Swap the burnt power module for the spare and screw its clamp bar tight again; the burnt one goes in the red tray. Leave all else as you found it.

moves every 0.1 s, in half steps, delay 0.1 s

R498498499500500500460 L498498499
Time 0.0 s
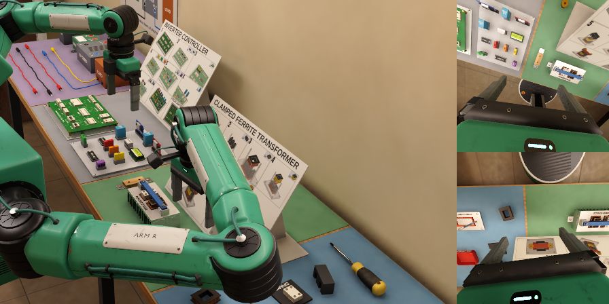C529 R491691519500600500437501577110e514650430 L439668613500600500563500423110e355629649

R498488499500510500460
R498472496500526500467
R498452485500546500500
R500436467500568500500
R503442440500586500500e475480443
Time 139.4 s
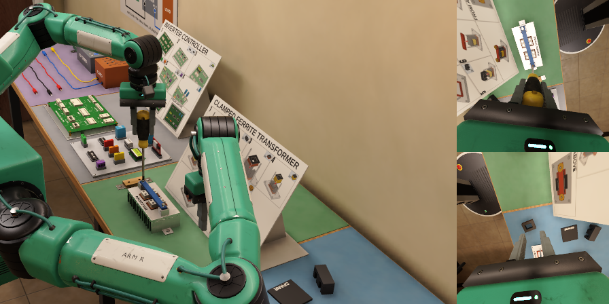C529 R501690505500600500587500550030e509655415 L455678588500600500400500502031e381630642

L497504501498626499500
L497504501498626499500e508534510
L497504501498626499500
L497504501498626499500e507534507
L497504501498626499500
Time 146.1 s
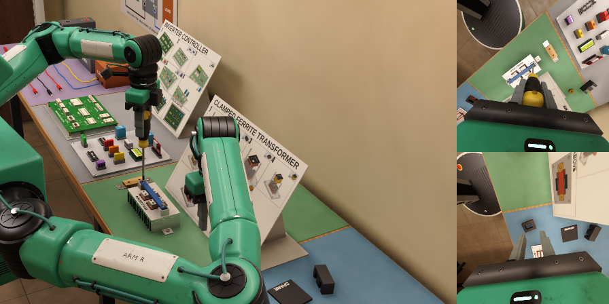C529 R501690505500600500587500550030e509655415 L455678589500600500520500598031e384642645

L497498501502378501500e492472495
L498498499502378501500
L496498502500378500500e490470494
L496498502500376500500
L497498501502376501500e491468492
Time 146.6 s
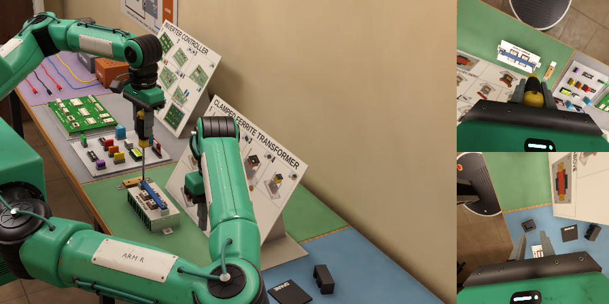C529 R501689505500600500587500550030e509655415 L456678589500600500423500564031e382634643

L497498498502378501500
L498498499502378501500e493468488
L498498499502376501500
L496496502500376500500e491466487
L496498502500376500500
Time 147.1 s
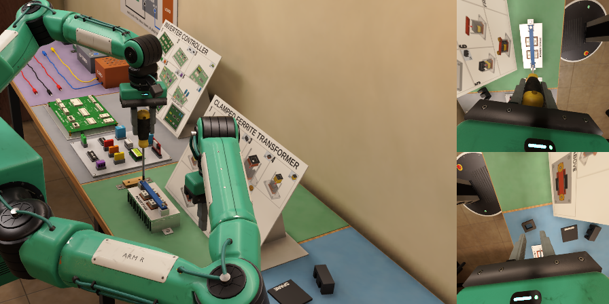C529 R501690505500600500587500550030e509655415 L456678588500600500408500461031e379626641

L494498501500378500500e491464485
L497498498502378501500
L498496499502376501500e492460479
L497498501500376500500
L496498502500376500500e491460477
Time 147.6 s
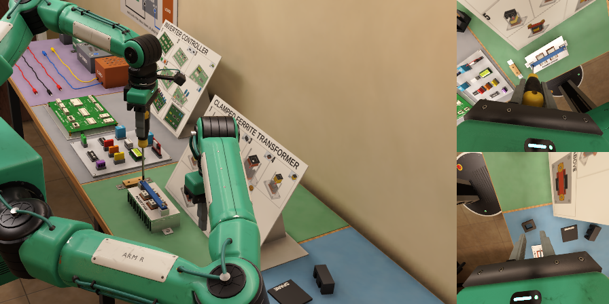C529 R501690505500600500587500550030e509655415 L455678588499600500493500400031e377616637

L494498501500378500500
L498496499502376501500e493456470
L498498499502376501500
L497498501500384500500e495458466
L497504501500426500500
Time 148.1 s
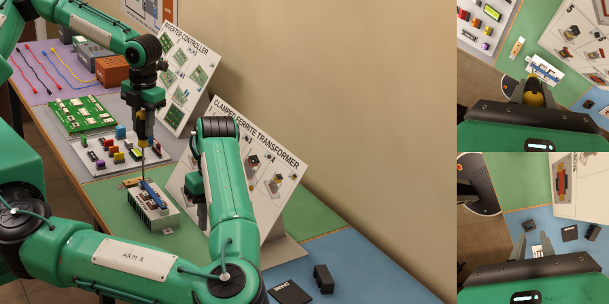C529 R501690505500600500587500550030e509655415 L455678588499600500586501450031e374606630

L496506500501480498500
L496506500501544498500
L498504503498594499500e508540531
L501504503497620501500
L499504502498626499500e512550534
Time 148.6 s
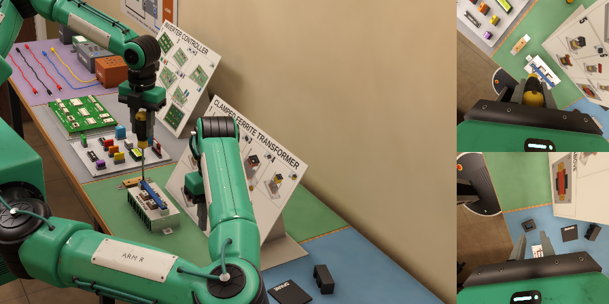C529 R501689505500600500587500550030e509655415 L455678588500600500587500450031e374605630

L496504500499626497500
L496504500499626497500e511548528
L499504502498626499500
L501504503497626501500e512544522
L497504501498626499500
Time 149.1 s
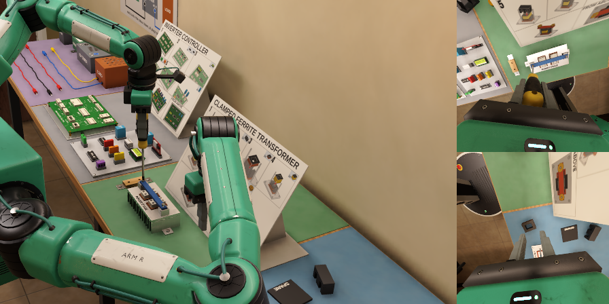C529 R501689505500600500587500550030e509655415 L455678588500600500495500400031e377617637

L497504498499626497500e510540518
L496504500499626497500
L497504501498626499500e511542516
L499504502497626501500
L497504501498626499500e511538512
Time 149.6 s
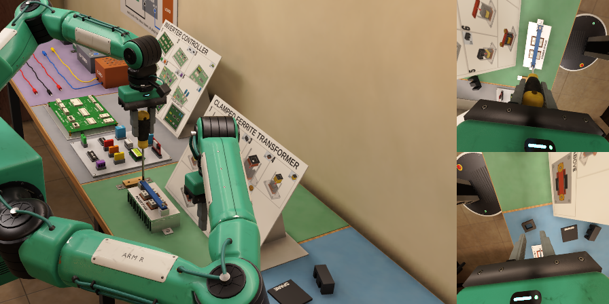C529 R501689505500600500587500550030e509655415 L455679588500600500409500459031e379626641

L497504501498626499500
L498504499498626499500e510536511
L497504501498626499500
L496504502497626498500e506534509
L496504502497626498500
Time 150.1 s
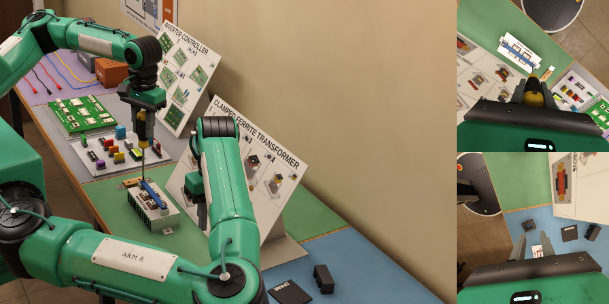C529 R501689505500600500587500550030e509655415 L455679588499600501423499563031e382634643

L497504501498626499500
L497504501498626499500e511534505
L497504501498618499500
L497504501498576499500
L496504502498532499500
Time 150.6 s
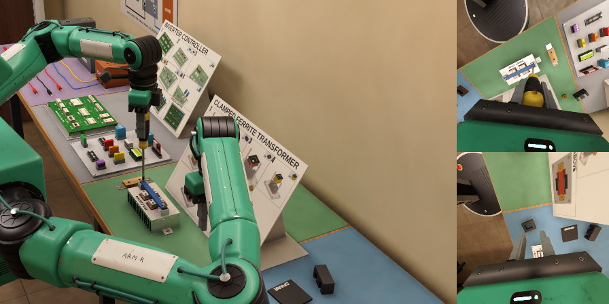C529 R501690505500600500587500550030e509655415 L455679589500600500520500598031e384642645

hold
hold
L497498501
L497494501500494500500
L497492501500452500500e500486496
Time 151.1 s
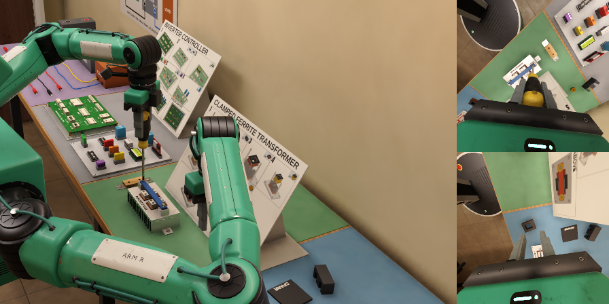C529 R501690505500600500587500550030e509655415 L455679589500600500533500595031e384643645

L498494499502406501500e496474495
L498498499502382501500
L497498501500378500500e492472495
L497498501500376500500
L496498502500376500500e490470494
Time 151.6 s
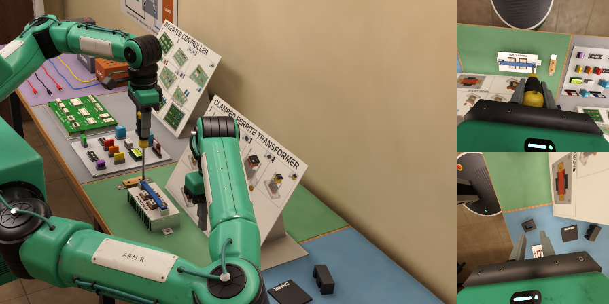C529 R501690505500600500587500550030e509655415 L455678589500600500448500586031e383637644

L498498499502378501500
L498498499502378501500e495468490
L497498498502376501500
L496498502500376500500e490468489
L496498502500376500500
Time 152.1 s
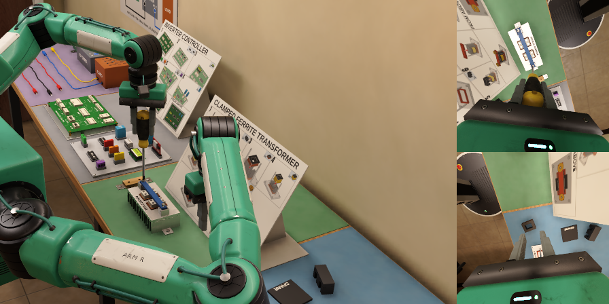C529 R501689505500600500587500550030e509655415 L455678588500600500400500493031e380629642

L496496502500376500500e491466487
L498498499502378501500
L497498498502378501500e495462482
L496498500500376500500
L496496502500376500500e490460479
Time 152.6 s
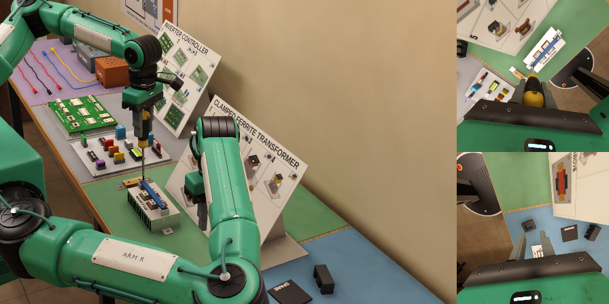C529 R501690505500600500587500550030e509655415 L455678588500600500461500408031e378620639

L496498502500376500500
L497498501500376500500e495460475
L497498501500378500500
L498498499502378501500e495458471
L498498499502376501500
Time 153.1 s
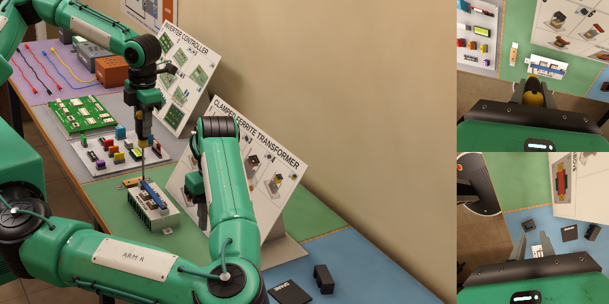C529 R501689505500600500587500550030e509655415 L455678589500600500565500424031e375610633

L496498502500384500500e494458465
L497502501500426500500
L497506501500480500500
L496506500501544498500
L494504501499594497500e508540531
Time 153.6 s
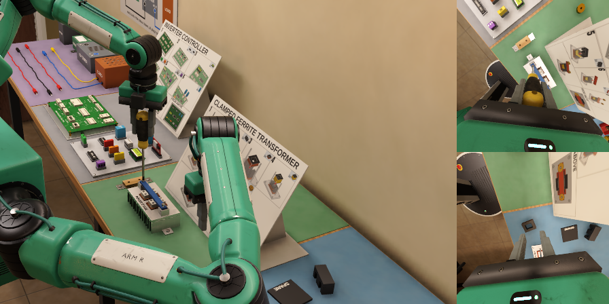C529 R501689505500600500587500550030e509655415 L455679588499600500597501475031e374602627

L498504503498620499500
L501504503497626501500e515550533
L499504502498624499500
L497504501499624497500e512546526
L497504501499626497500
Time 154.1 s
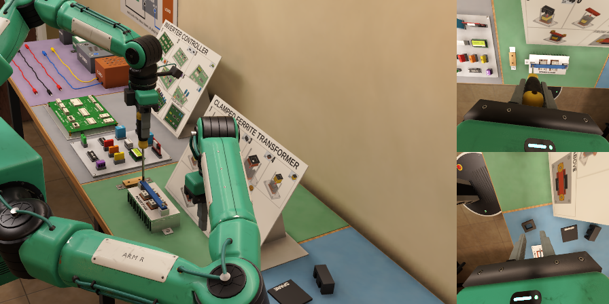C529 R501690505500600500587500550030e509655415 L455679589499600500528500404031e376612634

L499504502498626499500e512544522
L499504502498626499500
L496504500499626497500e511540516
L497504498499626497500
L496504500499626497500e512540515
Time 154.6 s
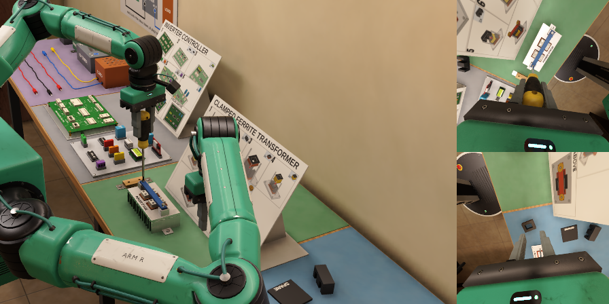C529 R501690505500600500587500550030e509655415 L455679588500600500427500432031e378622640

L497504501498626499500
L497504501498626499500e510538514
L497504501498626499500
L497504501498626499500e511536509
L497504501498626499500
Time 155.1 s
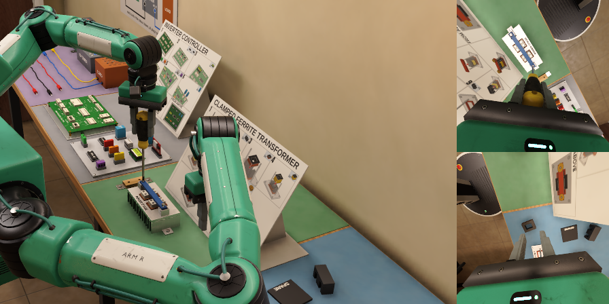C529 R501689505500600500587500550030e509655415 L455679588500600500406500535031e381631643

L497504501498626499500e509536508
L497504501498626499500
L497504501498626499500e510534506
L497504501498626499500
L497504501498618499500e505530508
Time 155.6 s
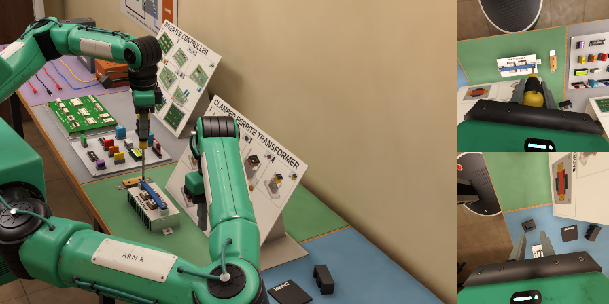C529 R501689505500600500587500550030e509655415 L455679588500600500478500598031e383639644

L496504502498576499500
L496504502498532499500
hold
hold
L497498501
L497494501500494500500
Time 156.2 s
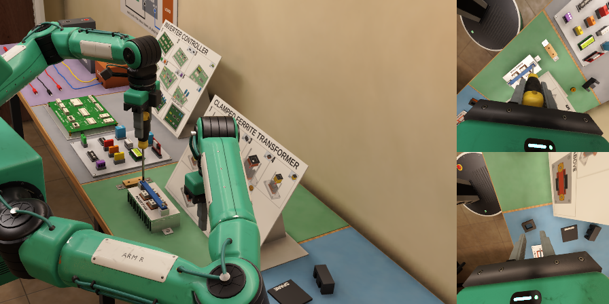C529 R501689505500600500587500550030e509655415 L455679589500600500533500594031e384642645

L497492501500456500500
L497494501500412500500e496478495
L498498499502390501500
L498498499502386501500
L497498501500386500500e494476494
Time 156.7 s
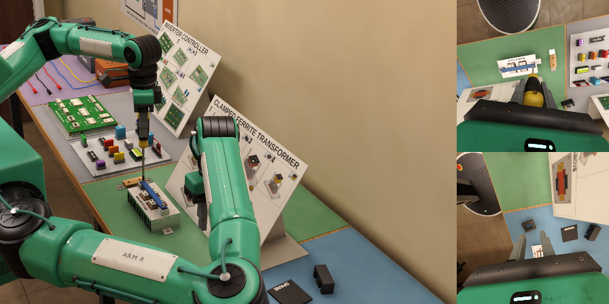C529 R501689505500600500587500550030e509655415 L455678588500600500473500596031e383639644

L496498502500386500500
L494498501500386500500e491470492
L498498499502386501500
L498496499502384501500e495468490
L497498501500386500500
